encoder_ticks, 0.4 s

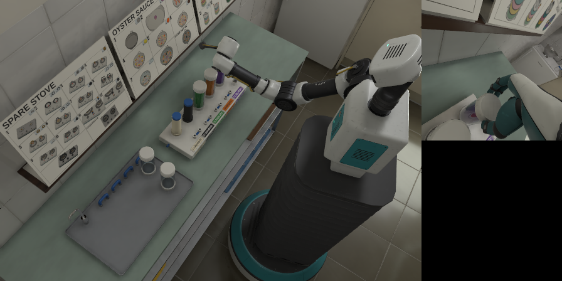R joints 34 8 76 -29 -99 68, 536 -395 185, 1 1 -100, 19 -98 -1, 50, tips 11 14 124, 25 79 125, 6 80 125, -10 43 56, -22 42 51. Torso joints 452. Base. Camera 353 784 1485, 8 -51 -86, -96 -27 8
2439,2143,2913,1720,927,2820,50,11,14,124,25,79,125,6,80,125,-10,43,56,-22,42,51,452,0,0,2048

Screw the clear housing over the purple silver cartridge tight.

2544,2123,2726,1672,820,3091,33,23,35,121,22,68,124,5,68,123,-11,43,56,-22,42,51,452,0,0,2048
